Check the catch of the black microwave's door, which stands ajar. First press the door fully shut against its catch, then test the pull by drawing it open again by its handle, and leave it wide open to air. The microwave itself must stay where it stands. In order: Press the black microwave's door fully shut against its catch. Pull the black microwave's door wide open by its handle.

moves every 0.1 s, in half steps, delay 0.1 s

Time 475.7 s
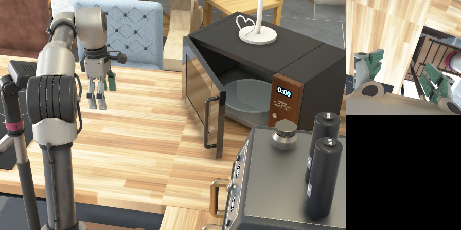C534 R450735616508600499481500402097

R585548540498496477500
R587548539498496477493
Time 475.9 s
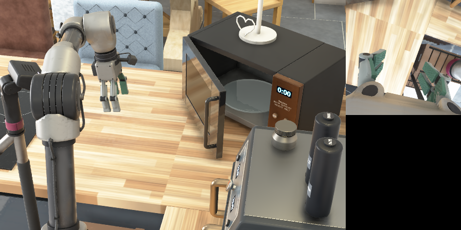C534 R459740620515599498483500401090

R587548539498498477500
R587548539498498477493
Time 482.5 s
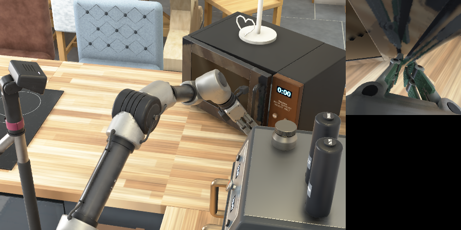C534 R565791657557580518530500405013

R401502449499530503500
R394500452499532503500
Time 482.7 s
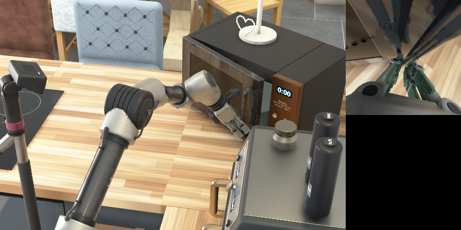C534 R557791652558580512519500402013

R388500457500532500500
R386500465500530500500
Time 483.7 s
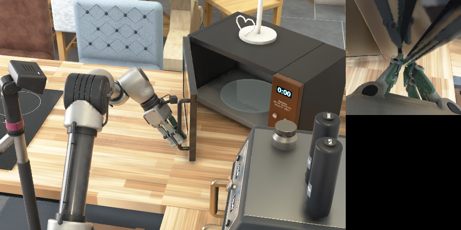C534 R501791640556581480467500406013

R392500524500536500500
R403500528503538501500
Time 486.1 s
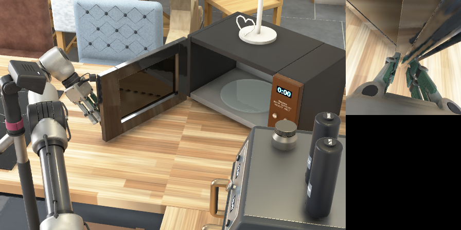C534 R433791676556581482469500405026

R496502500
hold
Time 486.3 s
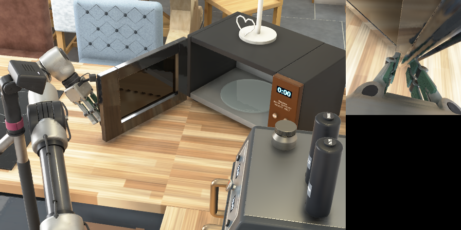C534 R433791676556581482469500405026

hold
hold
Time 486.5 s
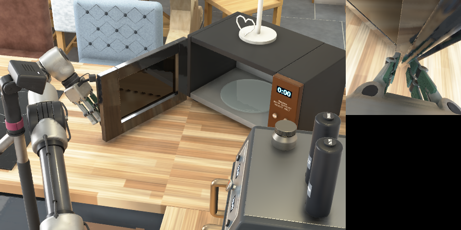C534 R433791676556581482469500405026

R484504503502500508500
R471510509506500517515
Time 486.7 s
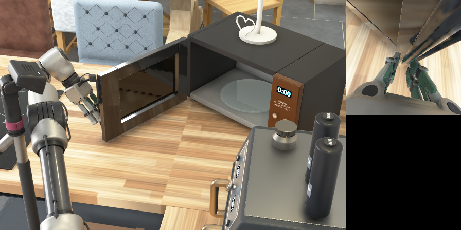C534 R433791676556581482469500405026

R458518513509500524500
R451522514510500531540
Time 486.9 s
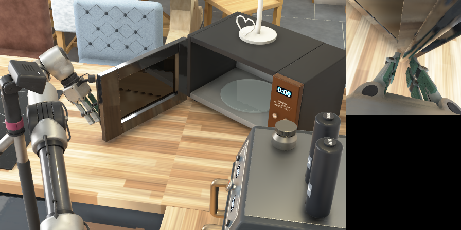C534 R430792677550585484469500405026

R446522516512500534500
R447520518512500536520
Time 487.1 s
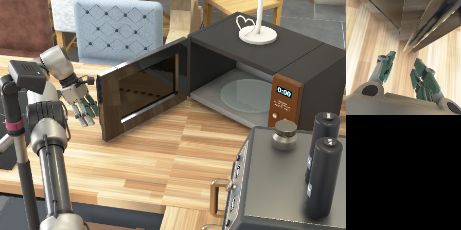C534 R425795679540591487469500405063

R447522518512500536500
R450520516512500534500
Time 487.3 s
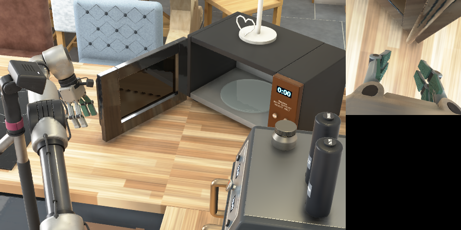C534 R419797680528595491469500405070

R459516512511500528500
R470510507507500521500
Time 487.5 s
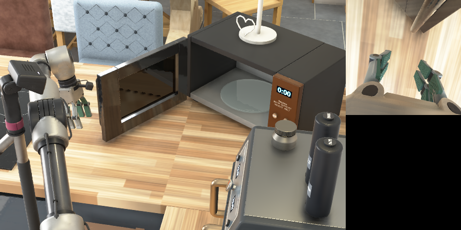C534 R415799682517598494469500405070

R482506504503500512500
R492500502503500505500
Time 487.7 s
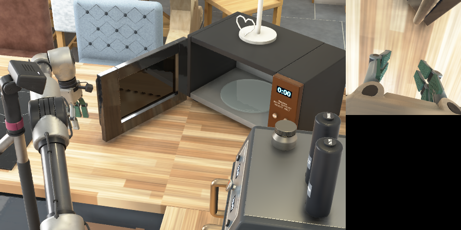C534 R412800683511599496469500405070

hold
R497500499
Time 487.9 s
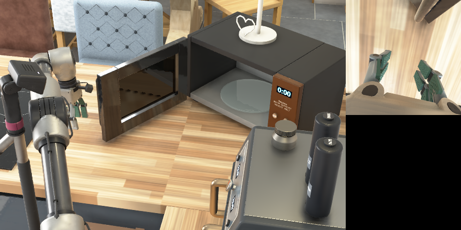C534 R412800683510599497469500405070

hold
hold
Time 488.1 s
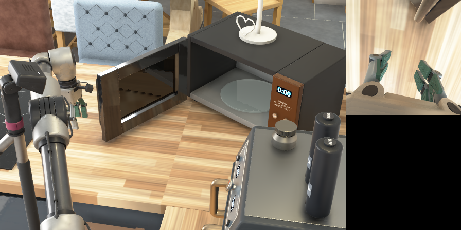C534 R412800683510599497469500405070

R497502499
hold
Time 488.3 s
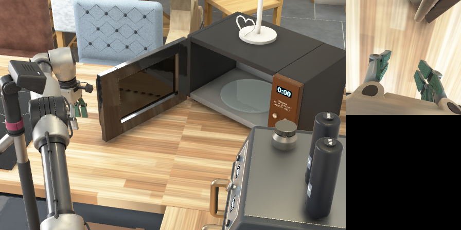C534 R412800683510599497469500405070

R497502499
hold
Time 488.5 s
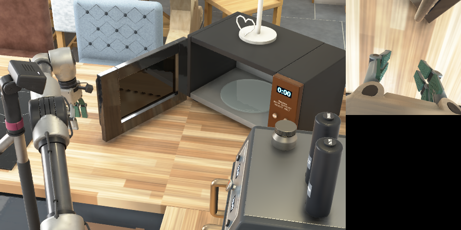C534 R412800683510599497469500405070

hold
hold
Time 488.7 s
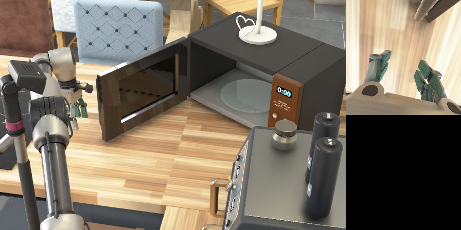C534 R412800683510599497469500405070

hold
hold
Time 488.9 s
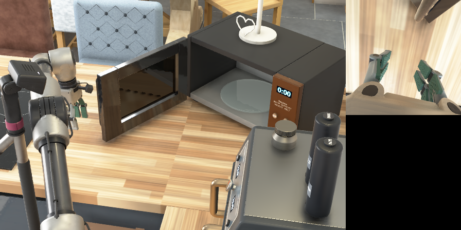C534 R412800683510599497469500405070

hold
hold
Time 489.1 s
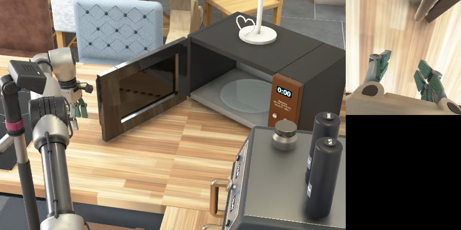C534 R412800683510599497469500405070

hold
hold
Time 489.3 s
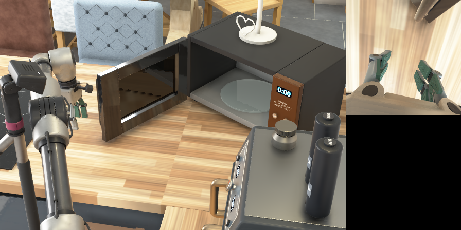C534 R412800683510599497469500405070

hold
hold
